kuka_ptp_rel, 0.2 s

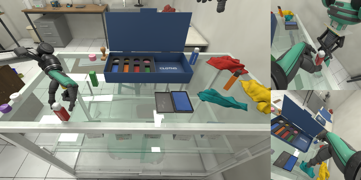R joints 107 49 -64 98 -103 101 -135, 488 -199 347, 0 0 -100, 100 0 0, 96, tips 15 -12 123, 21 106 124, 4 106 125, -13 107 122, -28 104 102. L joints 96 51 -115 73 146 -103 -64, 362 266 54, -71 9 -70, 13 99 -1, 34, tips 15 -13 124, 15 -80 125, 6 -44 75, -10 -41 66, -22 -39 60. Torso joints 361. Base. Head 0 44. Camera 94 0 414, 70 0 -71, 0 -100 0

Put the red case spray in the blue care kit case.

L: PTP_REL {A1 -0.37, A2 0.29, A3 -0.05, A4 0.59, A5 -0.50, A6 0.23, A7 -0.43}
L: GRIP(34.4)
